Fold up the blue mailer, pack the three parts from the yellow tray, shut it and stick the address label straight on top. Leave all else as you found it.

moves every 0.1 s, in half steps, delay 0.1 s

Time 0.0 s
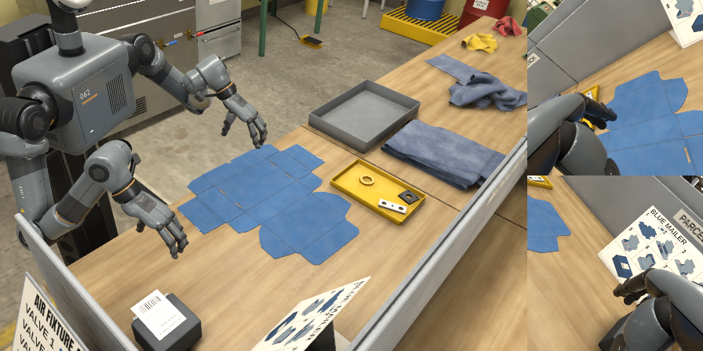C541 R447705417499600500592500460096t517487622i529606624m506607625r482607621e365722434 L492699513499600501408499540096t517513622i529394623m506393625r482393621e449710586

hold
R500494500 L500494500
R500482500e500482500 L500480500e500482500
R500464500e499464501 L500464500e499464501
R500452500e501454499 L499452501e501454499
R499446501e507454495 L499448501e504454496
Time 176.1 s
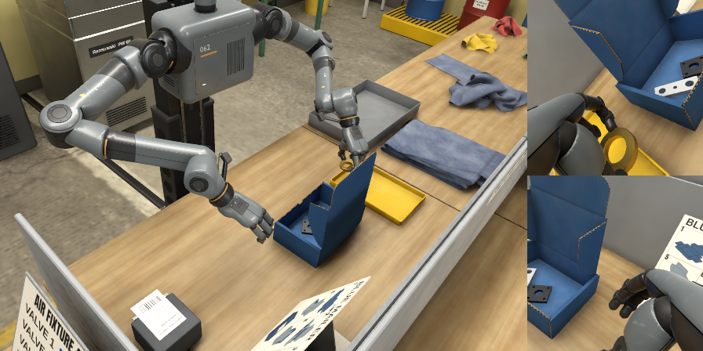C541 R504713437518594529585500448053t517512623i527581625m506581625r484581621e389654461 L577727516500600500456500590029t516485609i527422610m506456563r487458557e562679628

L424500415500486500500
L426504409500480503500
L425504405500476503500e477560368
L426504403500472500500e469546364
L430506407499472499500e460534366
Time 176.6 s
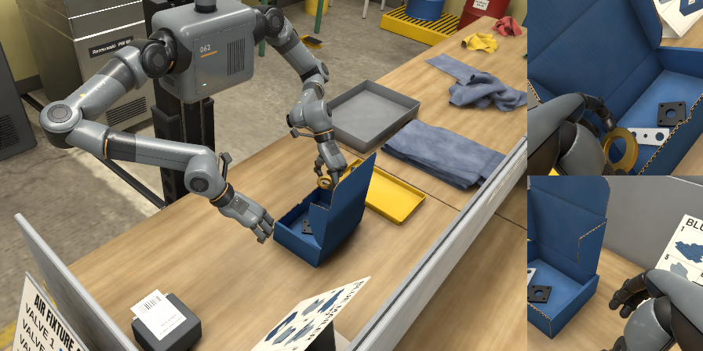C541 R504713437518594529585500448053t517512623i527581625m506581625r484581621e389654461 L556727492499600500440499580029t516485609i527422610m506456563r487458557e556695598

L439506415500476500500e456522379
L448508423499482501500e459510393
L464514430499490501500
L483526436
L497540441
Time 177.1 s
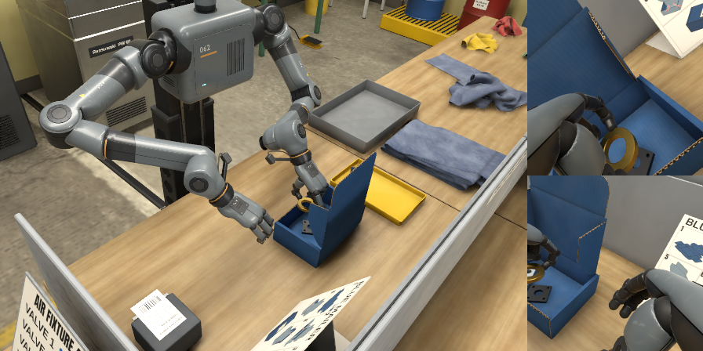C541 R504713437518594529585500448053t517512623i527581625m506581625r484581621e389654461 L542730469499600500428499569029t516485609i527422610m506456563r487458557e547697573

L507554444
L511564458
L510566480
L510558495
L509550502
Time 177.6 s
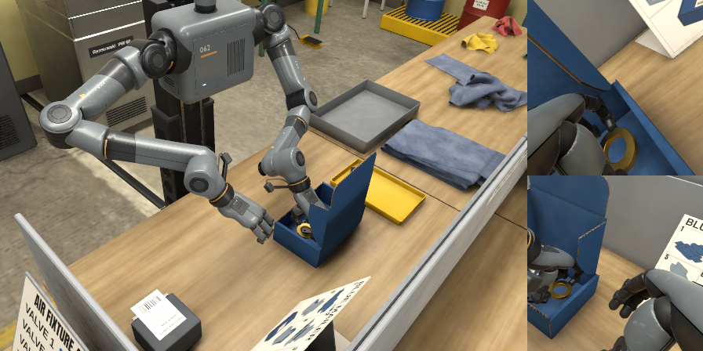C541 R504713437518594529585500448053t517512623i527581625m506581625r484581621e389654461 L544745458500600501428499569029t516485609i527422610m506456563r487458557e543697566

L504540504e494500492
L503528503
L504516501t503486498m500499500r500499499
hold
hold
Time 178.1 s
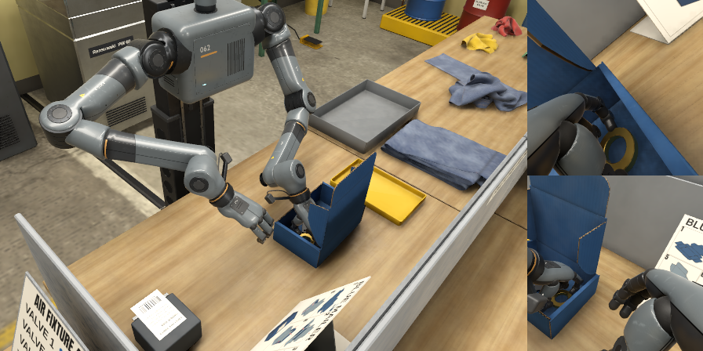C541 R504713437518594529585500448053t517512623i527581625m506581625r484581621e389654461 L544752458499600500428500569029t517485609i527422610m506455563r486457557e543697566

L500500503
hold
L500502503
L501504501
L501504501
hold
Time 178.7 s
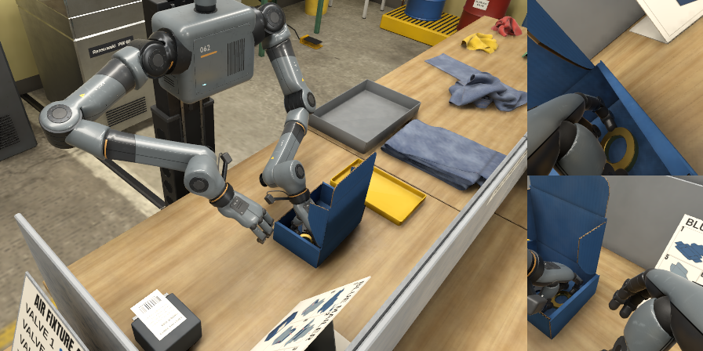C541 R504713437518594529585500448053t517512623i527581625m506581625r484581621e389654461 L544753458499600500428500569030t517485609i527422610m506455563r486457556e542697566

hold
L500506503
L500508503
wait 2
Lt501493499i499507498
L503506503t500500501i500501500
L503504503t500501502i500499502
L503502503t500501502i500499503
L502500504t500501503i500498504
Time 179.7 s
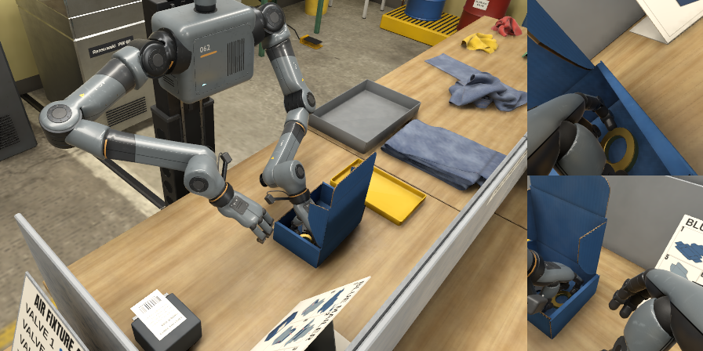C541 R504713437518594529585500448053t517512623i527581625m506581625r484581621e389654461 L544752458499600500428500569032t517486610i527421612m506455563r486457556e542697566

L502498504t500502504i500497505
L501496501t500508510i501490512m500501504r500501504
L501496501t500510511i501488512m500502507r500503506
Lm500502507r500503507
L506514503503498500500m500500506r500501505
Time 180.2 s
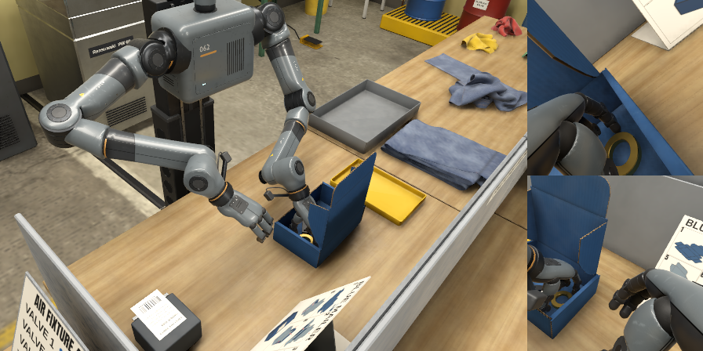C541 R503713438518594529585500448053t517512623i527581625m506581625r484581621e389654461 L543749458500600498428501569045t516497623i527413627m506457570r487460562e543697566

Lt500503500m500499505r500500504
L504516504t500494501
L503512506t501485500i500509500m500500499r500500499
L503496506t502476499i499518499m500500497r500500497
L504476504t501477499i498519500
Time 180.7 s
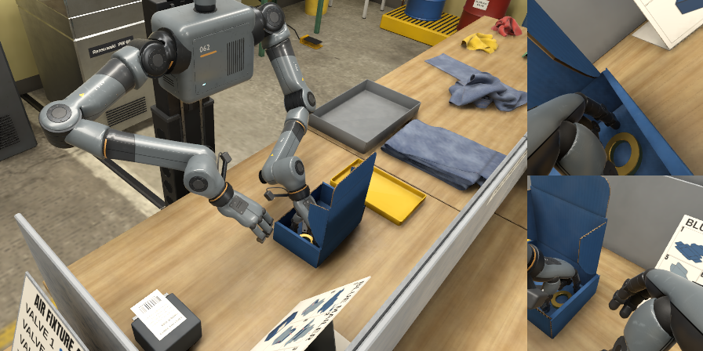C541 R503713437518594529585500448053t517512623i527581625m506581625r484581621e389655461 L544749458500600500427500569033t517486624i527417627m506456572r487460564e543697566

L502452504500504500500i500512499m500500497r500500497
L498436511500506500500t500499496i500500499m500500497r500500497
L493424531t499523501i501483499m500500504r500500505e519492509
L493420550500502500500
L498452541r500500505
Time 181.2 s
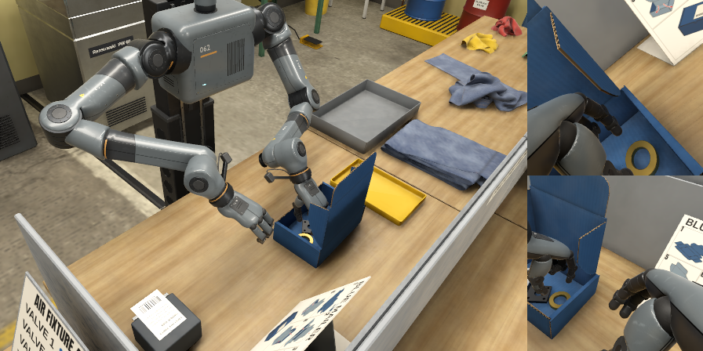C541 R504713437518594529585500448053t517512623i527581625m506581625r484581621e389654461 L543731463500600499430501571041t517492624i527413626m506456573r487460566e548696571

L501488520
hold
hold
L505486539500504500500
L514474583499508501500
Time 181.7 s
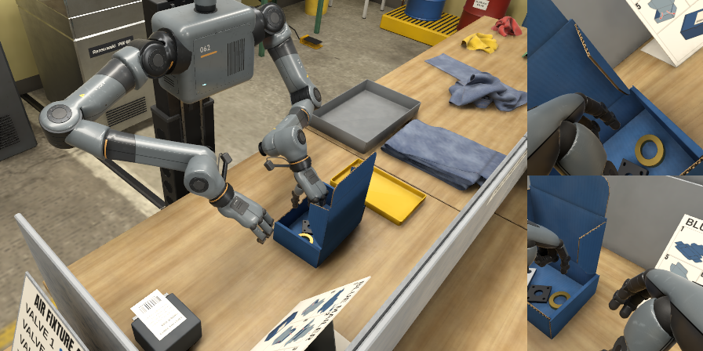C541 R504713437518594530585500448053t517512623i527581625m506581625r484581621e389654461 L543728468500600500430500572049t516498624i528410625m506456575r487460567e549697575

L531480609495520509500
L547492618491534513500e538488640
L561498612489536515500e540466647
L573498604491532516500
L590494595491524516500
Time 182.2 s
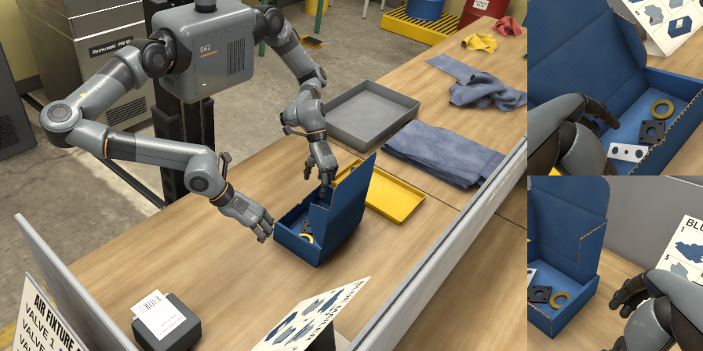C541 R504713437518594529585500448053t517512623i527581625m506581625r484581621e389654461 L555724497488599493451500587049t516498624i528410625m506456575r487460567e558691612

R501502501 L600492583492518515500
L598490570495512514500
L588492558496510513500
L553496534
L519500512
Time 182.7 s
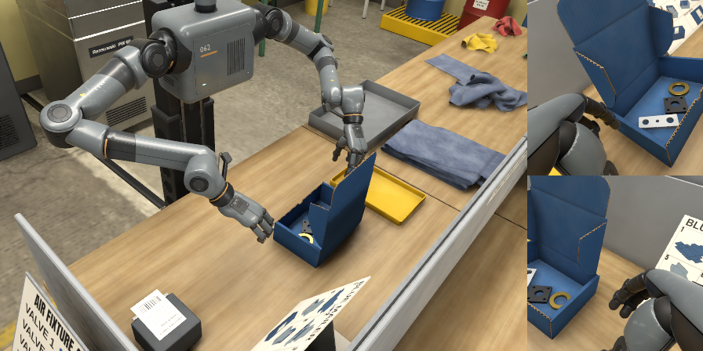C541 R504713437518594529585500448053t517512623i527581625m506581625r484581621e389654461 L577721514477597490462500592049t516498624i528410625m506456575r487460567e563674631

hold
hold
L500504503499500501500
hold
L501502501i500499500m500500501
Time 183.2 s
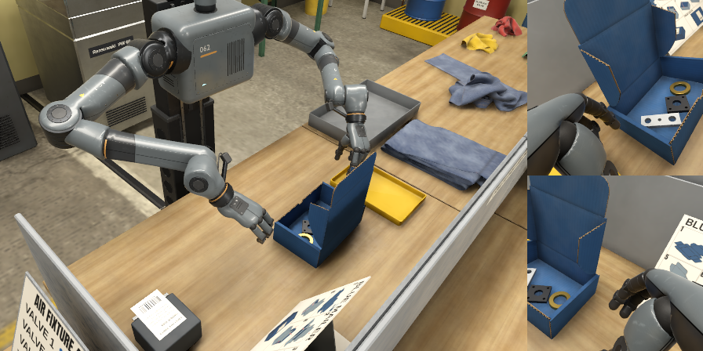C541 R504713437518594529585500448053t517512623i527581625m506581625r484581621e389654461 L577721514476597490461500592049t516498624i528410625m506456575r487460567e563674631

Lt500503500i500495500m500499512r500501505
L501502501t500509499i501493500m500490531r500497526
Lt501512498i501488498m500462545r498471549
Lt501511498i501492499m500441535r496443547
Lm500449516r496445526
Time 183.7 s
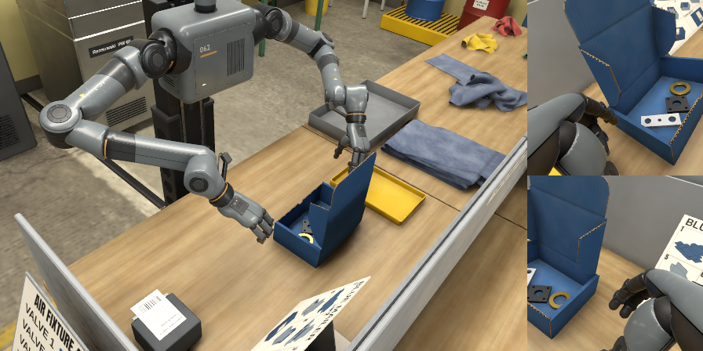C541 R504713437518594529585500448053t517512623i527581625m506581625r484581621e389654461 L577721513476597490461500592084t517510622i529398624m506422623r486434617e563674631

Li500497500m500476503r497465505
Lt500501500i500497499m500490499r499484498
Lr499490498
hold
Lm500499500
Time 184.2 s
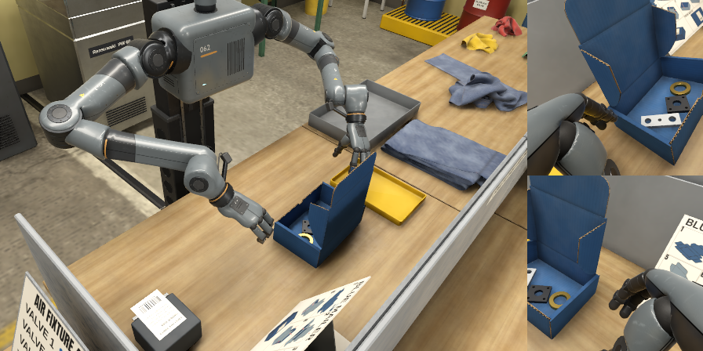C541 R504713437518594529585500448053t517512623i527581625m506581625r484581621e389654461 L577721513476597490461500592096t517513622i529396624m506393624r482394621e563674631

R515492513496502499500t500504500i500496500m500496500r500496500 L508504500499500501500
R546468539487504496500t500506500i500497500m500498500 L527506494498500509500
R572446563478506494500t500501500i500499500r500499500 L542506489495500514500
R584436574474508493500t500502500i500498500m500499500r500499500 L550508489492500517500
R586436578473510491500t500512498i499492499m500496499 L550508489492502517500
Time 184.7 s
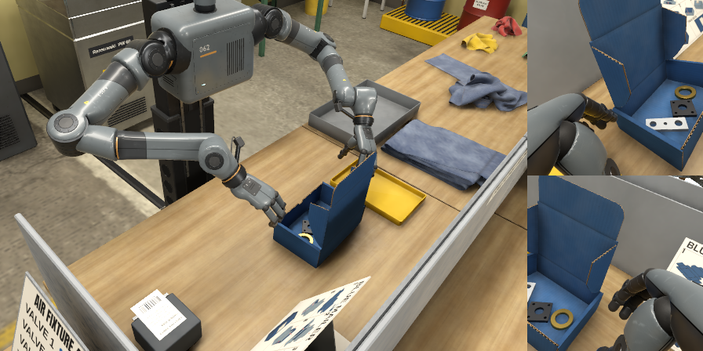C541 R516703448523596516583489445047t517515623i526578625m506579625r485578621e396663460 L583722511467594487462500592096t517513622i529396624m506393625r482393621e565674628

R584436577471508490500t500501500i500499500m500499500 L550506489494502516500
R584436577470508492500i500501500 L549506488494500516500
R584436574471508493500m500501501 L549508488494500516500
R586436572474508493500 L550510489492500517500
R583440567477508493500e616504494 L549510488492500517500
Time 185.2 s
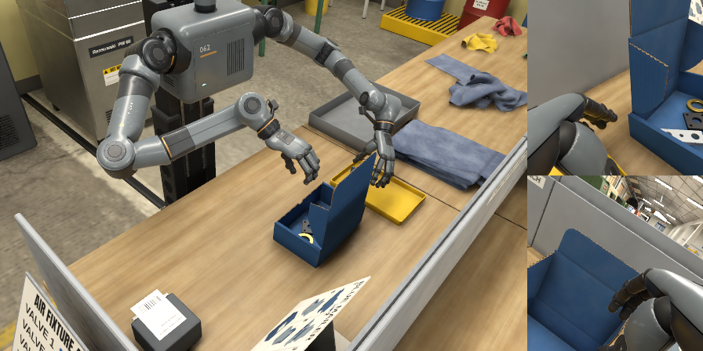C541 R539685466530595488576469443044t517517623i526577625m506578625r485577621e427676457 L596723507453586481463500593096t517513622i529396624m506393625r482393621e568676618

R575448557478506494500e602492498 L543510488492500517500
R564458542483504495500e579488502 L535512491492500517500
R552468526488504495500e554486503 L524516489492500517500
R540480507 L509522481492500517500
R533488490499500499500 L489534468492500517500
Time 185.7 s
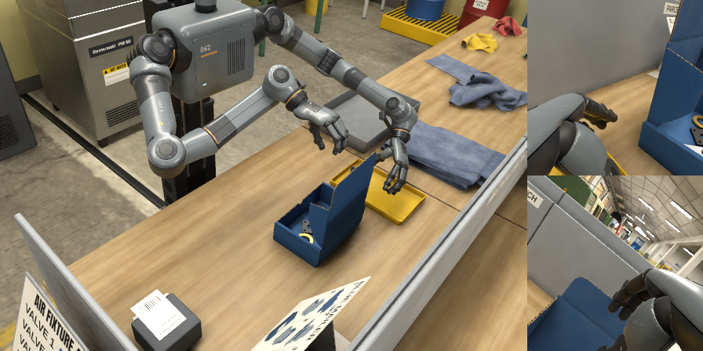C541 R555674475533591474572458445044t517517623i526577625m506578625r485577621e450673458 L603726503439575475463500593096t517513622i529396624m506393625r482393621e569679607

R536492481 L466550448494500519500
R538494475 L453558436494500519500
R542496471 L452554437495500514500
R542498471 L456542450496500507500
R540496474 L462526471
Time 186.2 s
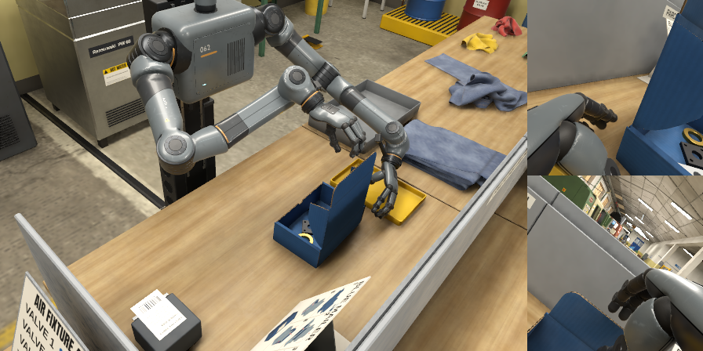C541 R565672468533591474572458445044t517517623i526577625m506578625r485577621e456670459 L591738488429565472464500593096t517513622i529396624m506393625r482393621e565687592

R534496477 L465516488
R530496482 L469512499
R523498486 L476508503
R512500492e491492492 L487504502
L499504501
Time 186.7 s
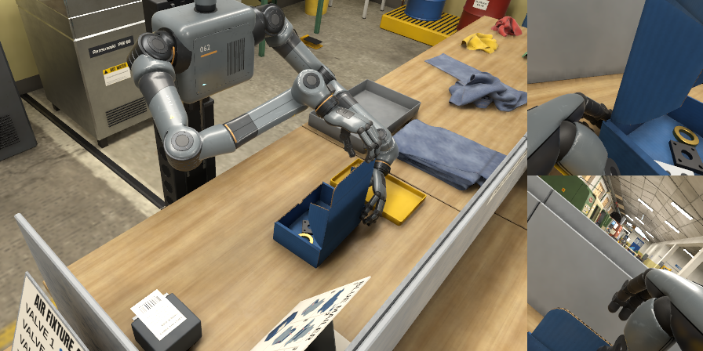C541 R572671463533591474572458445044t517517623i526577625m506578625r485577621e460668459 L583741486429565472463500593096t517513622i529396624m506393625r482393621e562689595

R501502501
hold
hold
R501518501t500502500i500499500m500497499r500499500
R503532500501500501500t500505500i500495500m500494499r500495500
R506540500502500504500t500505500
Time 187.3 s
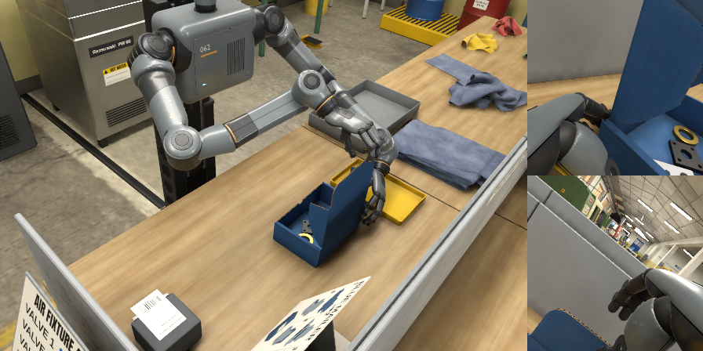C541 R572674463533591475572458445040t517518623i526575625m506575624r485576621e459669459 L584741486429565472463500593096t517513622i529396624m506393625r482393621e562689595

R506540500t500505500i500495500m500495500r500495500
R504536501501500501500t500504500i500495500m500496500r500495500
R501526501501500501500t500504500i500496500m500496500r500495500
R501514501t500504500i500495500m500496500r500495500
Rt500504500i500495500m500496500r500495500
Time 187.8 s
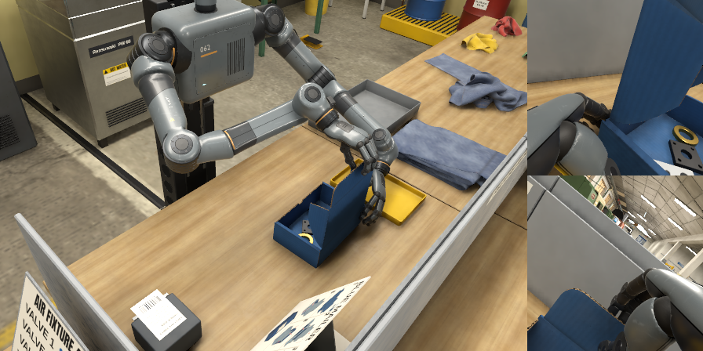C541 R572682463531592476573460444027t517524624i525568625m506568624r486568621e458671460 L584741486429565472463500593096t517513622i529396624m506393625r482393621e562689595

R503502503499500499500t500504500i500495500m500496500r500495500
R503502503497500497500t500504500i500495500m500496500r500495500
R502502504498500496500t500504500i500495500m500496500r500495500
R500504503497500494500t500504500i500495500m500496500r500495500
R500504503495500493500t500504500i500495500m500496500r500495500
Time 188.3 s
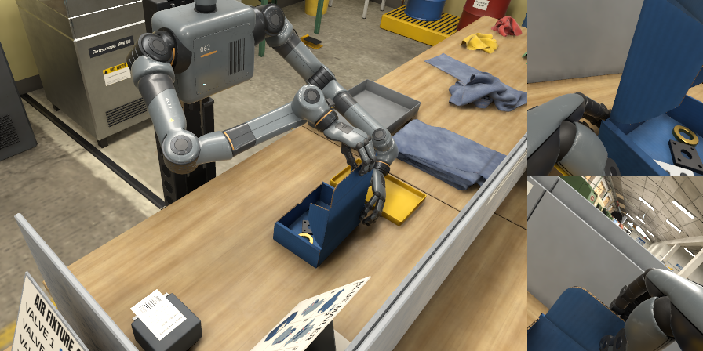C541 R573682463534591475572458445014t517530624i525560625m506562624r486560621e457672460 L584741486429565472463500593096t517513622i529396624m506393625r482393621e562689595

R500502503494500492500t500505500i500495500m500496500r500495500
R500502503492500490500t500505500i499495500m500496500r500495500
R497506503489500488500t500505500i499494500m500496500r500495500
R492512509482500475500i500499500m500496500e456522498
R484520515473502462500t499500500m500495500e443534503
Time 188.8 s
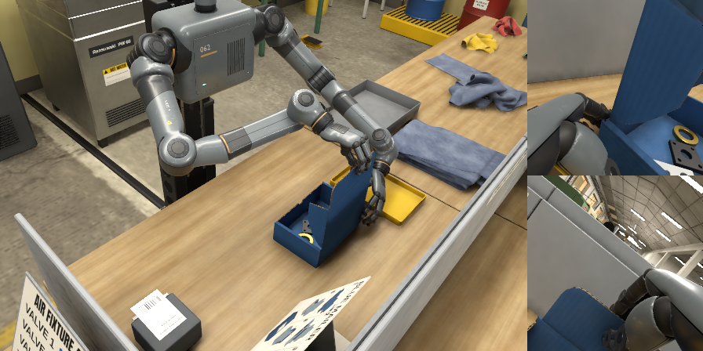C541 R572682463543584467567446449004t517535624i524556626m506556624r487553621e453676461 L584741486429565472463500593096t517513622i529396624m506393625r482393621e562689595

R480532519464502454500t500507498i499492498m500499500e440546513
R480544519461500451500t502517494i499484495m500498498r500496498e443546518
R484562515464500454500t503527488i498476490m500495496r500494497e457536518
R491578510465500455500t504530486i498475489m500493496e477526517
R496580504468500458500i499482492e499520518
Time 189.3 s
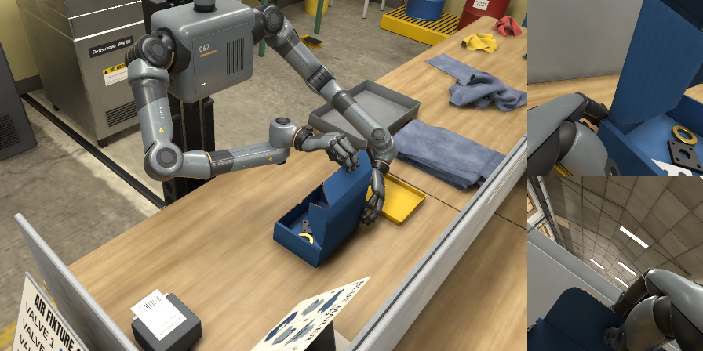C541 R567688468571544445535410473000t517540623i524553625m506554623r487554621e444686466 L583740486429565472463501593096t517513622i529395624m506393625r482393621e562689595

R500576503473498465500t504526488
R501552501483498480500r500496498
hold
hold
hold
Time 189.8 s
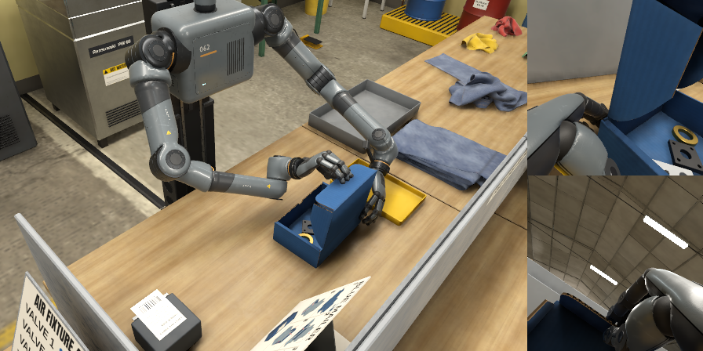C541 R566697468578517440514401490000t516539623i524554625m506554623r487553621e448688469 L583741486429565472463500593096t517513622i529395624m506393625r482393621e562689595

R506524497t503521491i499486494m500495497r500497499 Li500498499
R506532497t501507497i500495498m500498499r500499500
R506536497t500499500i500500499m500499500r500501500 Li500497499
R506536497t500498500i500499499m500499499
R507534495t500499500i500499499m500499499r500500499
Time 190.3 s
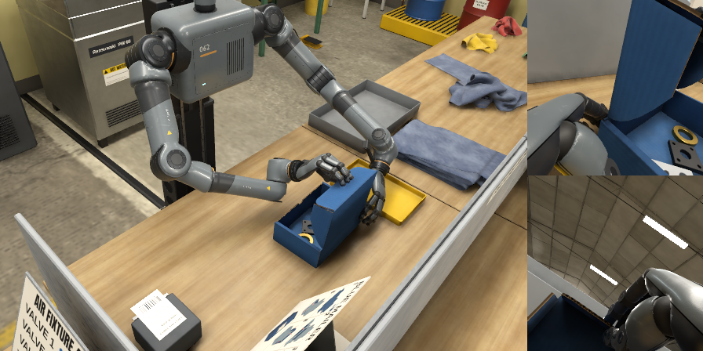C541 R566700468578517440514401490006t516536623i524558626m506559625r487557622e448689470 L583741486429565472463500593096t517513622i529394624m506393625r482393621e562689595

R510538492t500499500i500498499m500498499r500500499 Li500499500
R514542488t500495500i500501498m500500498r500502498 Li500501500
R516544488t500489500i501509498m500504498r500503497 Li500502501
R512540489t500485500i501509496m500509497r499508498 Li500503501
R508532494511500512500t500482501i501511496m500510497r499510497
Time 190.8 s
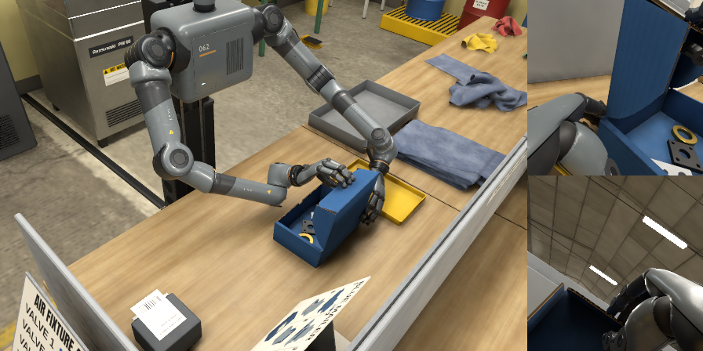C541 R567704467578517440514401490029t516529623i526575626m506575626r485573622e450690472 L583740486429565472463500593096t517513622i529391622m506393625r482393621e562689595

R494512503524500527500t500488500m500507497r499507497 Li500503501
R481490515535500542500r500503498 Li500502501
R476474521539500549500i500498500m500499500r500499499e437494478
R478462521539500552500i500496500m500497501r500499500e455490481 Li500499500
R484454518539500552500i500495500r500498501e478486483
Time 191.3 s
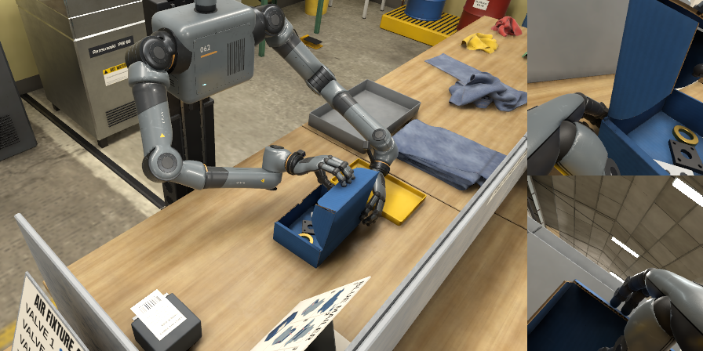C541 R563703470567554448543416467053t516515623i527584623m506585623r484583619e440689468 L583741486429565472463500593096t517513622i529395624m506393625r482393621e562689595

R489446515538500551500i500495501m500496501r500497502e505478480
R499440510536500549500i500496501m500497501e530468476
R513432506535498548500i500496501r500498501e556460477
R536426503530498544500i500498501m500497501e581450485
R555430496529500542500i500500501e597440494
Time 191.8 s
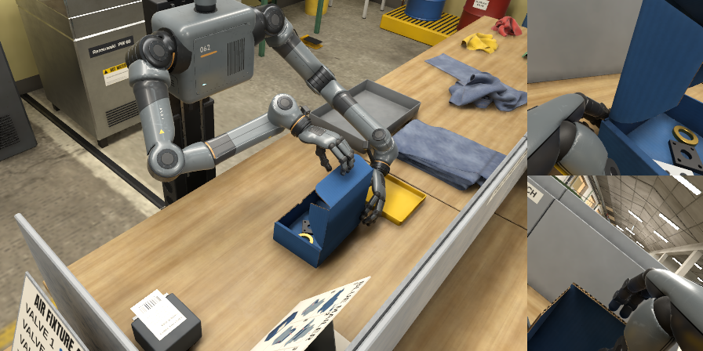C541 R562687473534590474572457445048t516515623i526578624m506581624r485579621e454680464 L583741486429565472463500593096t517513622i529394624m506393625r482393621e562689595

R568466475530500544500e589438503
R566502460530500541500e571446508
R540512468521500524500e534470504
R512508487
R500504497
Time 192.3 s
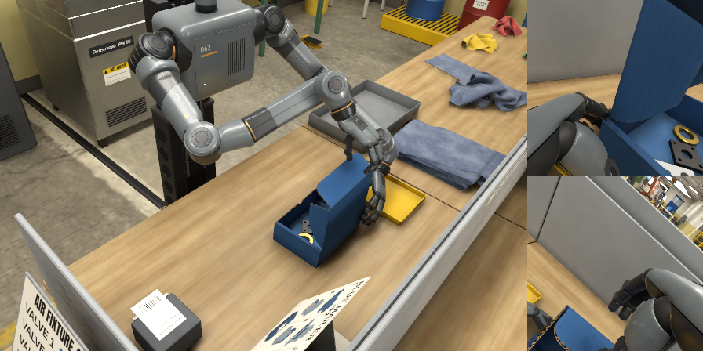C541 R574682468503600497580496440047t516515623i526578625m506578625r485579621e472668466 L584741486429565472463500593096t517513622i529394624m506393625r482393621e562689595

hold
hold
hold
R504506498
R503506500
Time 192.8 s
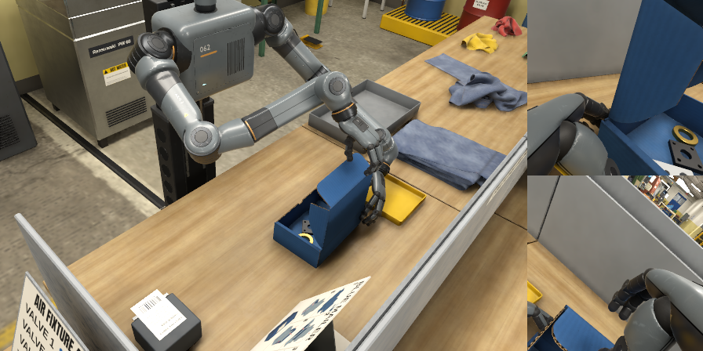C541 R574682467504600497580495440047t516515623i526578625m506578625r485579621e471669466 L584741486429565472463500593096t517513622i529394624m506393625r482393621e562689595

hold
hold
hold
R508522497505500507500
R512540492509500514500
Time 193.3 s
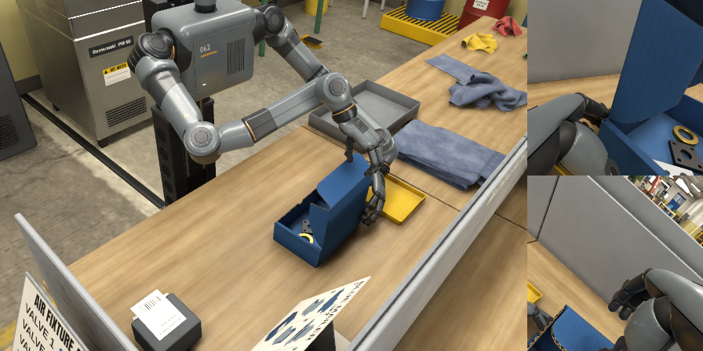C541 R574683467504600497580495440047t516515623i526578625m506578625r485579621e472669467 L584741486429565472463500593096t517513622i529394624m506393625r482393621e562689595

R511548497514500518500
R504550501517500520500t501500501
R496548507514500518500
R491544513508500512500
R480538522497500497500t501502500
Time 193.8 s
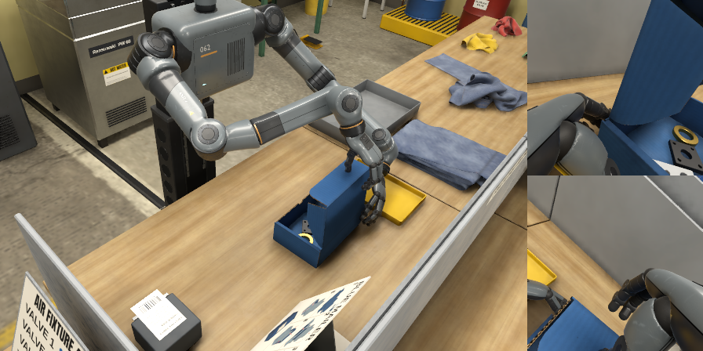C541 R574695468487599510579516440049t516513624i526578625m506578625r485579621e475669470 L584741486429565472463500593096t517513622i529394624m506393625r482393621e562689595

R470530530486500482500
R463526534480500474500t501503500
R462526536477500471500e420550484
R465530536477500471500
R468534533479500470500t501502500
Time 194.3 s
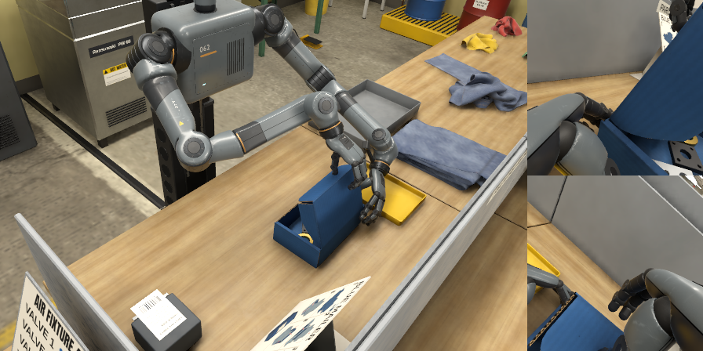C541 R565700475506600495579493440047t517515624i526578625m506578625r485579621e460681468 L583741486429565472463500593096t517513622i529394624m506393625r482393621e562690595

R470540530479500470500
R474544528479500470500
R477546525479500473500
R480550522479500473500
R483554519480500474500t501501500
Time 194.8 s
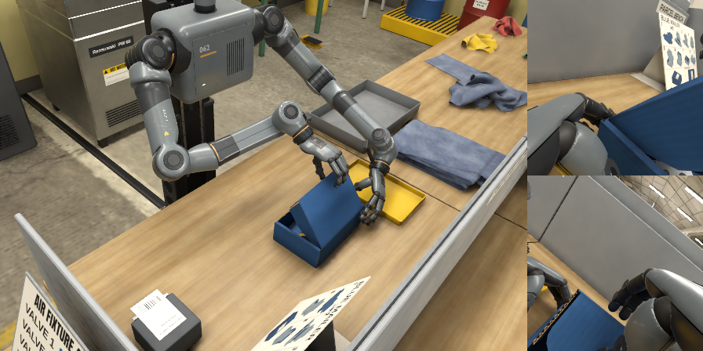C541 R558710481533591474572458445046t517516624i526578625m506578625r485579621e445691471 L583741486429565472463500593096t517513622i529394624m506393625r482393621e562690595

R485558516482498475500t501501500e447518508
R489552512486498479500e456510506
R495546509489500485500e468508506
R497542506495500493500
R502538504503500503500
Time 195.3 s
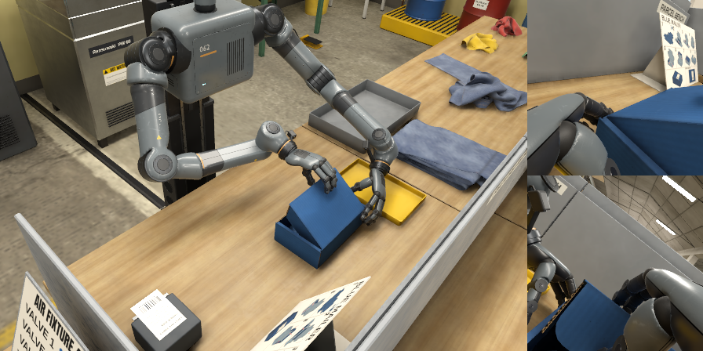C541 R555721484546582465565442451048t517514624i526579625m506578625r485579621e438695474 L584741486429565472463500593096t517513622i529393623m506393625r482393621e562689595

R504530501511500515500t500504500
R504524501517500520500 Li500501501
R504516501511500515500
R503508500505500507500i500498500r500495500
Rt500509499i500497500m500497499r501494500 Li500502501
